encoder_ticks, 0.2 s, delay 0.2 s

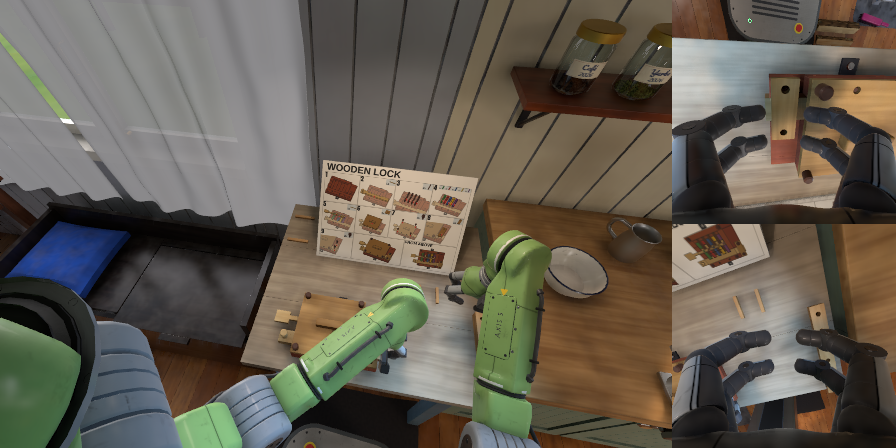R joints 2 -13 45 85 130 135 -131, 496 -214 959, 17 0 -98, -20 -98 -3, 24, tips 18 -20 131, 18 20 130, -18 19 131, -18 -19 130. L joints -40 -19 52 65 41 -129 0, 364 -12 869, -1 13 -99, -7 99 13, 37, tips 18 27 130, 18 -26 131, -18 -26 130, -18 27 131. Torso joints 807. Base. Camera 107 17 1648, 61 15 -78, 24 -97 0
2074,1899,2555,3011,3528,3579,561,24,18,-20,131,18,20,130,-18,19,131,-18,-19,130,1588,1829,2639,2791,2515,577,2050,37,18,27,130,18,-26,131,-18,-26,130,-18,27,131,807,0,0,2048

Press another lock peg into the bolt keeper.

2074,1901,2555,3010,3529,3578,561,24,18,-20,131,18,20,131,-18,19,130,-18,-19,130,1748,1736,2706,2914,2578,553,1915,29,18,21,129,18,-20,128,-18,-20,128,-18,20,128,807,0,0,2048
